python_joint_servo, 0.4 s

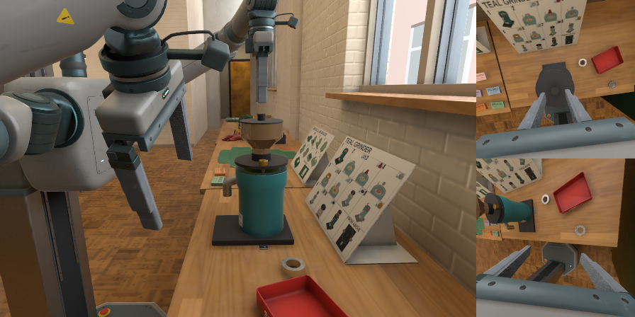R joints 68 86 -40 116 125 -99 49, 402 -418 312, 1 47 -88, -18 -87 -46, 128. L joints 119 14 -88 83 -63 102 -108, 570 6 418, 0 0 -100, 1 -100 0, 50. Torso joints 610. Base. Camera 508 -823 449, -1 97 -24, 100 0 -2
right.servo_j([1.180, 1.508, -0.691, 2.021, 2.186, -1.728, 0.858])
right.gripper.move(0.128)
left.servo_j([2.084, 0.241, -1.538, 1.441, -1.091, 1.777, -1.876])
left.gripper.move(0.050)
torso.move(0.610)
base.move(0.000, 0.000, 0.000)

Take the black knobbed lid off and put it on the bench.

right.servo_j([1.509, 1.356, -0.947, 2.018, 2.176, -1.800, 0.936])
left.servo_j([2.088, 0.242, -1.544, 1.443, -1.087, 1.771, -1.878])
